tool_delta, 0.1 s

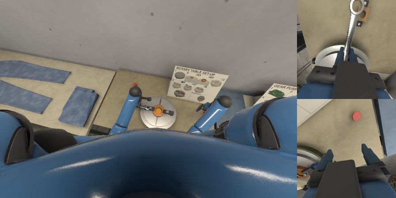R 431 744 226, -1 100 0, 85 1 -52, 93. L -80 765 299, 1 100 0, 24 0 97, 18. Base. Camera 890, 0 91 42, 100 0 0

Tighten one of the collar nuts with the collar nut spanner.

R507512507499500485500 L500501504500500500483 B500500500
